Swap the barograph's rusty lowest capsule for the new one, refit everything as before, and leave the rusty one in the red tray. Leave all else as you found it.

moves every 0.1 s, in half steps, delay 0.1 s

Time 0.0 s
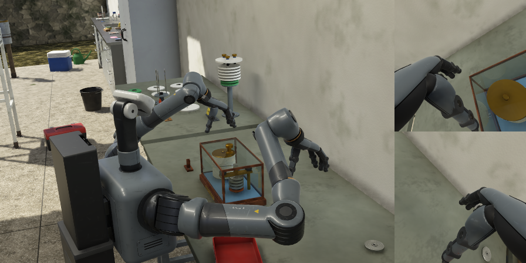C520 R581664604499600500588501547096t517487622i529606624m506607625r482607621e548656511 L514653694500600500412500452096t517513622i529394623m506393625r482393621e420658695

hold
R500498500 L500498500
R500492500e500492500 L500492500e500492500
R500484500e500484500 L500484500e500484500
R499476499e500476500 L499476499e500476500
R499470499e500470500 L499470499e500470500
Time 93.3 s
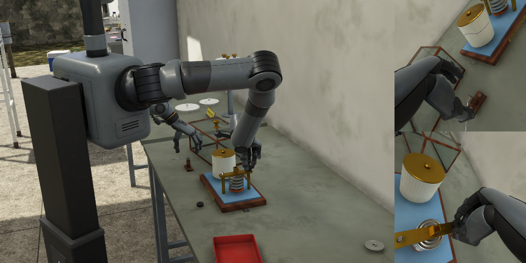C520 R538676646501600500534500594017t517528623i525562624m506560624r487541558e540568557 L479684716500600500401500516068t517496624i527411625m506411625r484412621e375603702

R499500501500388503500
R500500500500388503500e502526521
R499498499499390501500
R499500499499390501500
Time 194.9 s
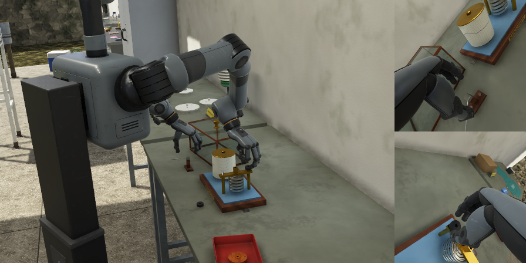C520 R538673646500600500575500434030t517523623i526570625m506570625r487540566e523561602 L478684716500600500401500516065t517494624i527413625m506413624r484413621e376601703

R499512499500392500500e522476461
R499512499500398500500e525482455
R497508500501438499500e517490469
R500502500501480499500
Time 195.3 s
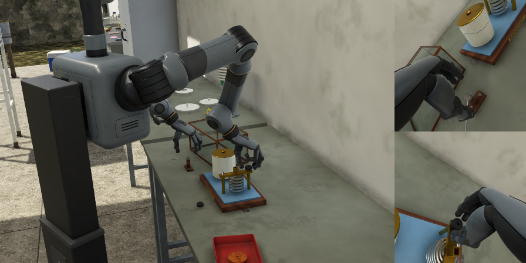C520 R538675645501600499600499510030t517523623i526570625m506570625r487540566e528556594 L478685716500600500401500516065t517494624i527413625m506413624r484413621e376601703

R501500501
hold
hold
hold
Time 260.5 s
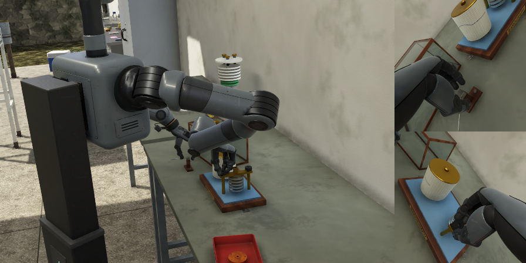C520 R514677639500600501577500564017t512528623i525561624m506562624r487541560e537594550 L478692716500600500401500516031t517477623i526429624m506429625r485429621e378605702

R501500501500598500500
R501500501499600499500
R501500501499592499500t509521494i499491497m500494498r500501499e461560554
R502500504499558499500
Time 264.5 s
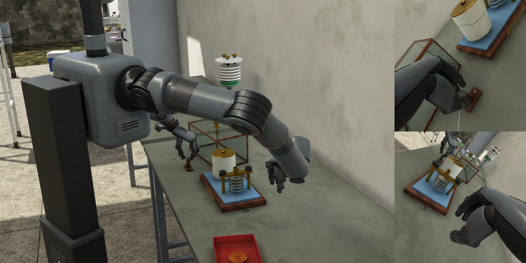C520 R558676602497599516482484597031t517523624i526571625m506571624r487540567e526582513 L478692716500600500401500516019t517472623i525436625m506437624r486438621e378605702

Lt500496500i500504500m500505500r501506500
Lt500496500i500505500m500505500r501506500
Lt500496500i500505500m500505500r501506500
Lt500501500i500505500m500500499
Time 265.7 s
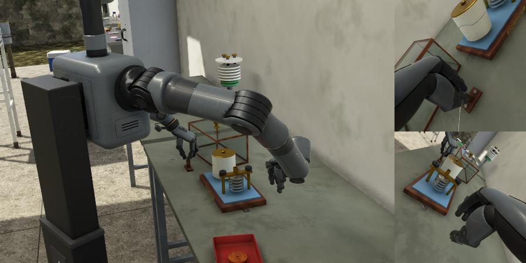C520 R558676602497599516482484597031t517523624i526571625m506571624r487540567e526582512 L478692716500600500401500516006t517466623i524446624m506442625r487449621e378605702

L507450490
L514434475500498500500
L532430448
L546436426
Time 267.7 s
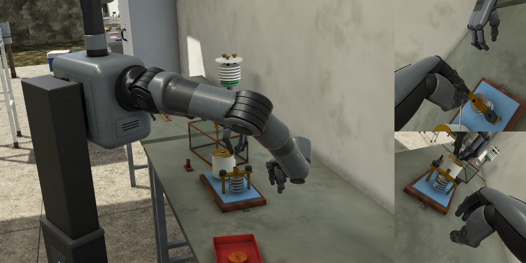C520 R558676602497599516482484597031t517523624i526571625m506571624r487540567e526582512 L526659642499600500401499510004t517466623i524447624m506442625r487451621e423618688

L499530501m500507497
hold
hold
hold
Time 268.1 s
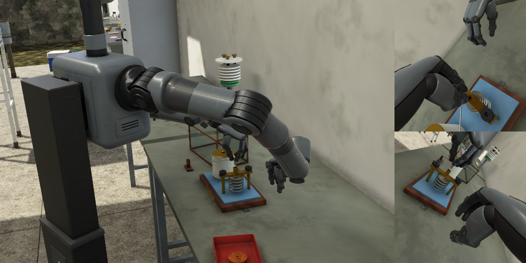C520 R558676602497599516482484597031t517523624i526571625m506571624r487540567e526582512 L526664642500600500401500510004t517466623i524447624m506443625r487451621e422620687

L499504501501512496500
L499510501504522493500
L499512501504516496500
L500510500
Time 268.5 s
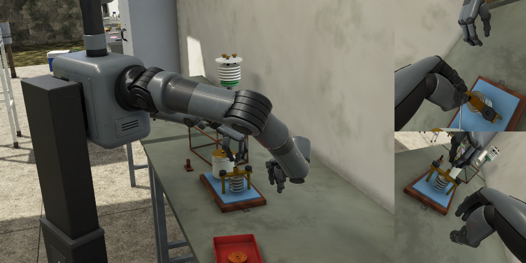C520 R558676602497599516482484597031t517523624i526571625m506571624r487540567e526582512 L526666643503600502402503520004t517466623i524447624m506443625r487451621e421619688

L500508500
L499508499
hold
hold
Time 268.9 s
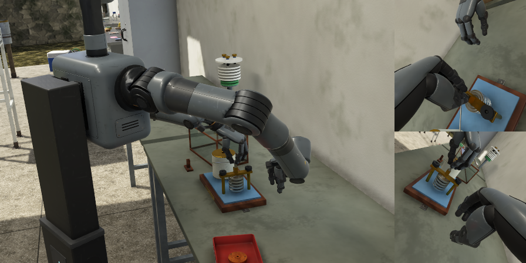C520 R558676602497599516482484597031t517523624i526571625m506571624r487540567e526582512 L525668642503600502402502521004t517466624i524448624m506443625r487451621e420620688

L501500501
hold
L500500500
L500508500
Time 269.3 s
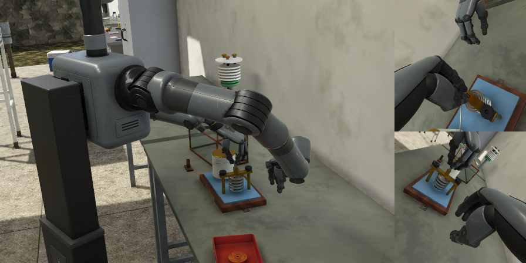C520 R558676602497599516482484597031t517523624i526571625m506571624r487540567e526582512 L526668643503600502402502521004t517466624i524448624m506443625r487451621e420620687

L500516500
L500516500
L500512500t500492498i500501500
L500508500
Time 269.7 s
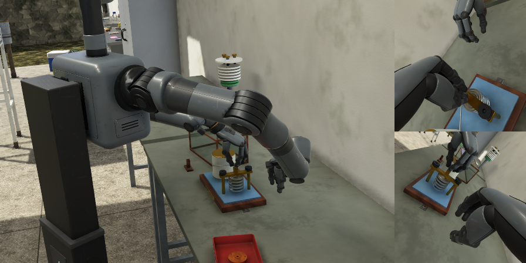C520 R558676602497599516482484597031t517523624i526571625m506571624r487540567e526582512 L526671642503600502402502521004t517466624i524448624m506443625r487451621e420621687

hold
hold
Lt500496499m500503499
L500500503t500501500i500500499m500501500
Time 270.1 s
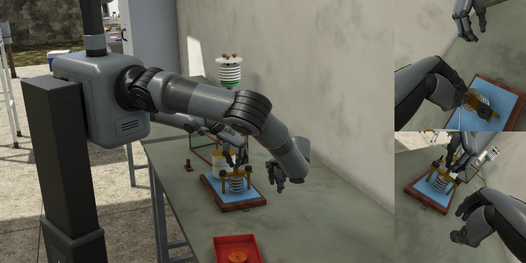C520 R558676602497599516482484597031t517523624i526571625m506571624r487540567e526582512 L525671642503600502402503521005t517466624i524448624m506443625r487451621e420621686

Li500499500m500499500r500499500
Lt500502500i500498500m500498500r500498500
Lt500502500i500497501m500497500r500497500
L500498500t500503500i500496500m500497500r500496500
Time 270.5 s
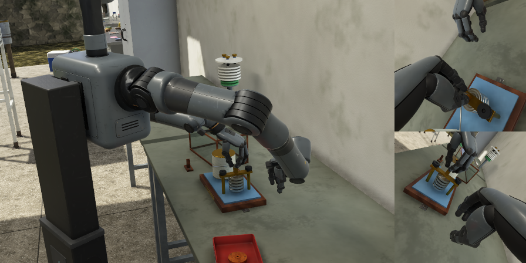C520 R558676602497599516482484597031t517523624i526571625m506571624r487540567e526582512 L526671642503600502402502521008t517469624i524446624m506441626r487449621e420621687

L500482503t500507500i501486500m500492499r499491500
L499464510500498500500t500512500i502481500m500488499r498480500
L496462537499492501500t500514499i502481500m500485499r498477500
L490470567499484501500t500509500i501489500e477480528
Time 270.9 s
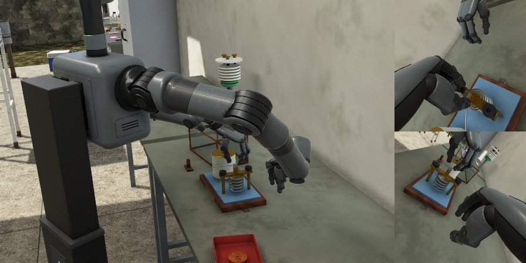C520 R558676602497599516482484597031t517523624i526571625m506571624r487540567e526582512 L525666644503600502402503520030t517478624i526430625m506431625r486435621e420620688

L486474596500478500500t499504500e466478534
L485478611500476500500
L486480617499474501500
L487484618499472501500
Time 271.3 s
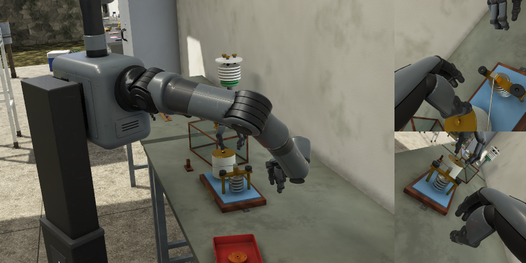C520 R558676602497599516482484597031t517523624i526571625m506571624r487540567e526582512 L522661666502600502400502503044t517484624i526423624m506423624r485423621e413615694

L487486618499472501500
L486486617500474500500
L484486618500474500500
L486488617500474500500
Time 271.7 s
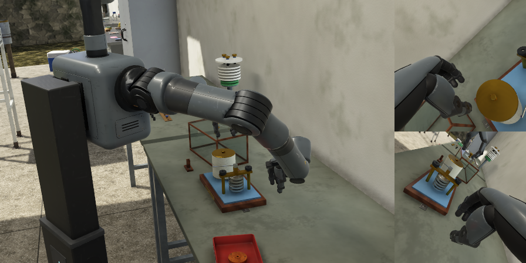C520 R558676602497599516482484597031t517523624i526571625m506571624r487540567e526582512 L519657692501600501402502482044t516484624i526423624m506423624r485423621e406612699

L486490617500472500500e488478513
L486490620500472500500
L487492618500474500500
L486494617499472501500
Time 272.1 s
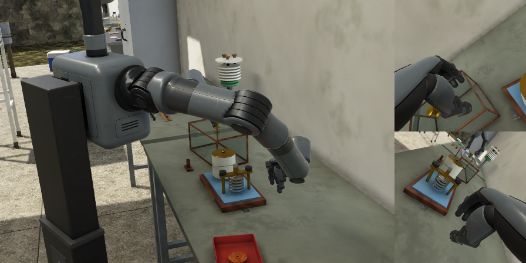C520 R558676602497599516482484597031t517523624i526571625m506571624r487540567e526582512 L516655718501600501407501462044t516484624i526423624m506423624r485423621e402607702

L486496617500472500500
L486500614500474500500
L490508588500480500500
L493510564500486500500
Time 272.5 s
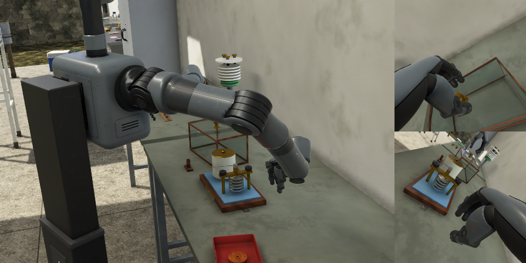C520 R558676602497599516482484597031t517523624i526571625m506571624r487540567e526582512 L512655743501600499417500445044t516484624i526423624m506423624r485423621e405605702

L496508531501492501500
hold
hold
L499500499
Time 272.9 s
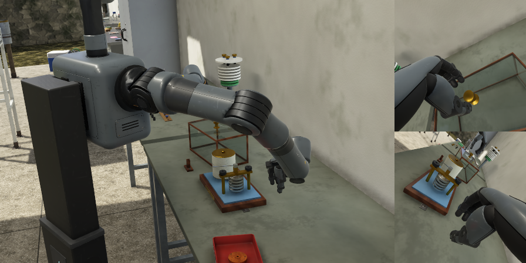C520 R558676602497599516482484597031t517523624i526571625m506571624r487540567e526582512 L512656749500600500420500440044t516484624i526423624m506423624r485423621e408604702

hold
hold
L501518501
L501534501
L500540500
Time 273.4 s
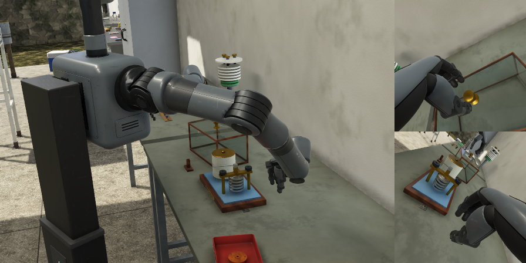C520 R558676602497599516482484597031t517523624i526571625m506571624r487540567e526582512 L512658749500600500420500440044t516484624i526423624m506423624r485423621e408605702

L500532500
L499520499
L500506500501500499500
hold
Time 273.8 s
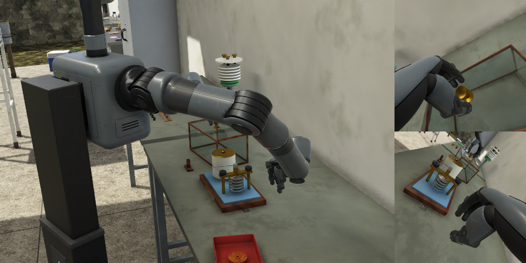C520 R558676602497599516482484597031t517523624i526571625m506571624r487540567e526582512 L512665749500600500420500441044t516484624i526423624m506423624r485423621e409607700

L499498499
hold
hold
Lt500495500i500502500m500502500r500503500
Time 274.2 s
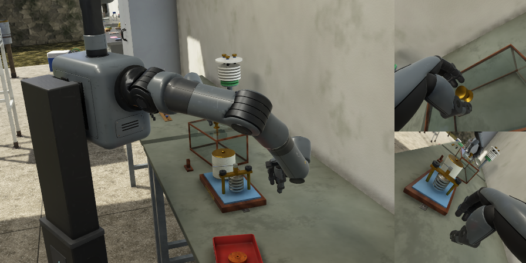C520 R558676602497599516482484597031t517523624i526571625m506571624r487540567e526582512 L512664749501600500420501441044t516484624i526423624m506423624r485423621e409607700

Lt500492500i500505500m500505500r500505500
Lr500505500
Lt500495500i500504500m500505500r500506500
Lt500496500i500504500m500504500r501506500
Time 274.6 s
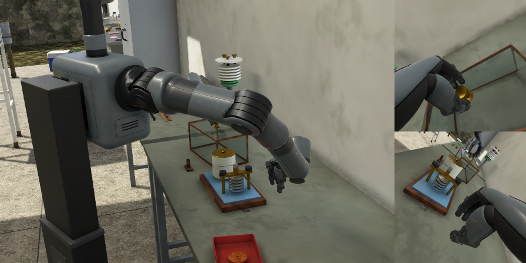C520 R558676602497599516482484597031t517523624i526571625m506571624r487540567e526582512 L512664749501600500420501441033t516477624i526428624m506427624r485427621e409607700

Lt500496500i500504500m500504500r501506500
Lt500495500i500504500m500504500r501506500
Lt500500499i500504500m500504500r501506500
Li500504500m500504500r501506500
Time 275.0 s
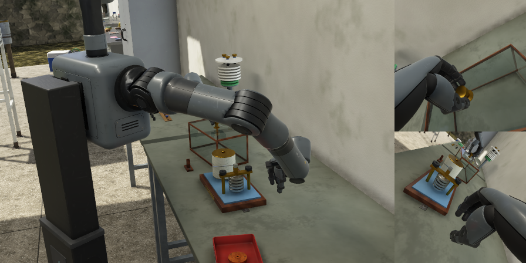C520 R558676602497599516482484597031t517523624i526571625m506571624r487540567e526582512 L511664749501600500420501441025t516474624i525432624m506432624r486435621e409607700

Li500504500m500504500r501506500
Li500499500m500505500r501506500
L500500500i500501500m500499500r500501500
Lt501490498i500505498m500501499
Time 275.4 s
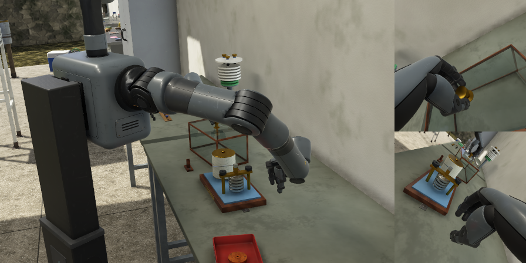C520 R558676602497599516482484597031t517523624i526571625m506571624r487540567e526582512 L512664749501600500420501441024t516475623i525434625m506436625r486442621e409607700

Lt502482496i499510497m500503498
L500496500t502485497i499508498
L500478500t502484496i499509498m500505499e495484509
L500454500
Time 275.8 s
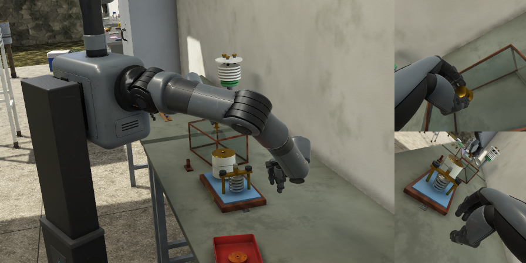C520 R558676602497599516482484597031t517523624i526571625m506571624r487540567e526582512 L511664749500600500420500440021t517472623i525435625m506435624r486441621e409607700

L503422494t502483495i499512496m500506498
L501398484500502500500t502480494i499514496m500507497
L502390472t503478493i499515495m500508497
L502394459500502500500
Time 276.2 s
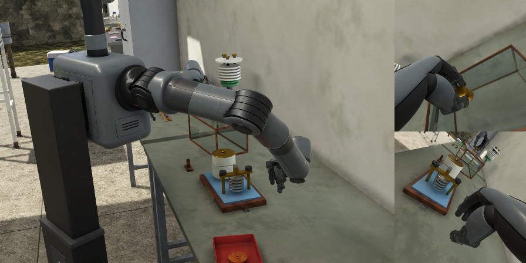C520 R558676602497599516482484597031t517523624i526571625m506571624r487540567e526582512 L512648747500600501419501441020t516472623i525435625m506436625r486441621e406602703

L504406445500504500500t503476492i499517495m500510497r500502499
L507414436
L506426425500504500500e499478507
L509434413500506500500e503480506
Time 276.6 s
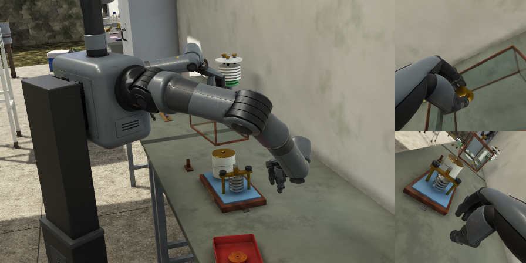C520 R558676602497599516482484597031t517523624i526571625m506571624r487540567e526582512 L513629735501600501418501443019t516472623i525436625m506436625r486442621e404597706

L508446405499506501500e509488502
L508458402499506501500e514494499
L509468398500506500500e517500496
L509476398500506500500e521502495
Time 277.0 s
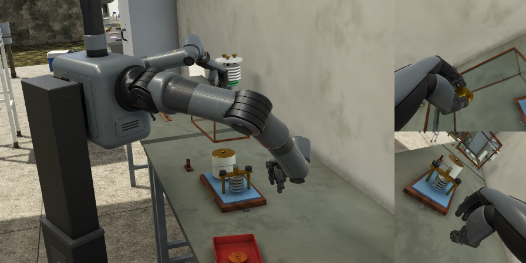C520 R558676602497599516482484597031t517523624i526571625m506571624r487540567e526582512 L515619715500600501416501446019t515472623i525436625m506436625r486442621e406594706

L509484395497506500500e528504493
L509488398499506501500e532504491
L509494398500506500500t505475491e535508488
L509500395500506500500e538512485
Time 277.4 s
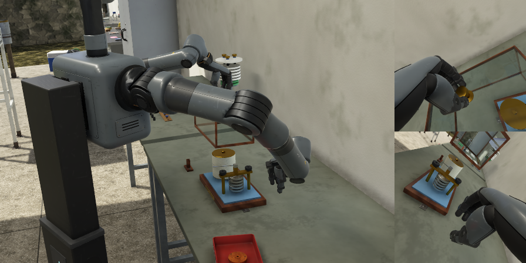C520 R558676602497599516482484597031t517523624i526571625m506571624r487540567e526582512 L518617692500600500413501450019t515472623i525436625m506436625r486442621e411595705

L508510396500506500500e542514481
L509512400500506500500e540514480
L508518408e540516477
L506524419499504501500e534518477
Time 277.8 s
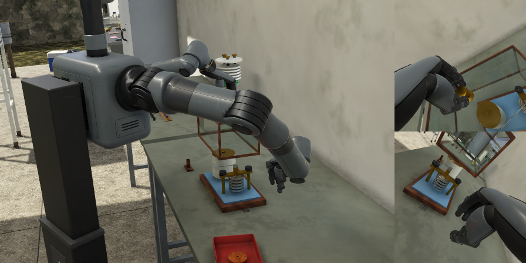C520 R558676602497599516482484597031t517523624i526571625m506571624r487540567e526582512 L521620670501600501411501454019t516472623i525436625m506436625r486442621e420598701

L504528442e520516483
L501532469499502499500e507514490
L498546487499502499500e494520495
L499558499e488524495
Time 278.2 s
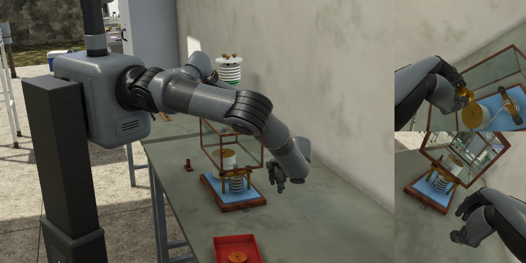C520 R558676602497599516482484597031t517523624i526571625m506571624r487540567e526582512 L522629659501600500410500456019t516472623i525436625m506436625r486442621e425602697

L499562501e487524494
L499562501e487522494
L499562499e487522494
L499558499e490520493
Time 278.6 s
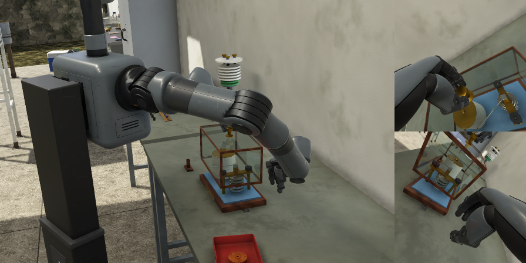C520 R558676602497599516482484597031t517523624i526571625m506571624r487540567e526582512 L522643659500600500410500456019t516472623i525436625m506436625r486442621e422607695

L497548497
L497534500
L499514499
L499500499
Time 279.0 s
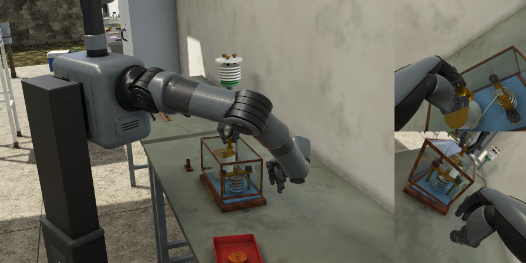C520 R558676602497599516482484597031t517523624i526571625m506571624r487540567e526582512 L522654659500600500410500456019t516472623i525436625m506436625r486442621e420612694

hold
hold
Lt505476492m500510495
hold
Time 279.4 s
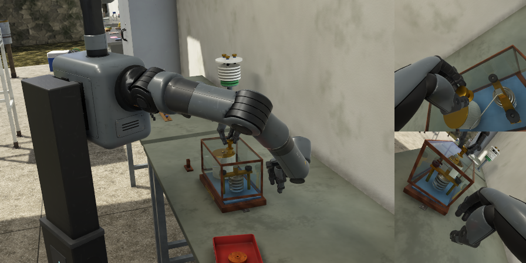C520 R558676602497599516482484597031t517523624i526571625m506571624r487540567e526582512 L522654659501600500410500456019t516472623i525436625m506436625r486442621e420612694

hold
L497492500
hold
L499494499
